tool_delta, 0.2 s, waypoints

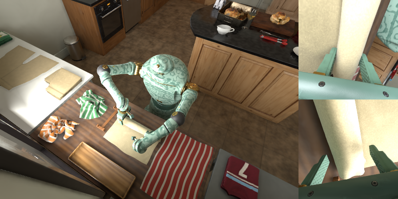R -166 1067 575, -2 100 -3, -49 -3 -87, 84. L 37 1086 451, 37 69 63, 33 -73 60, 46. Base. Camera 1920, 1 81 58, 100 -2 0

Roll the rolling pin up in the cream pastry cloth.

R500499505483500500497 L499499501500500500490 B500500500
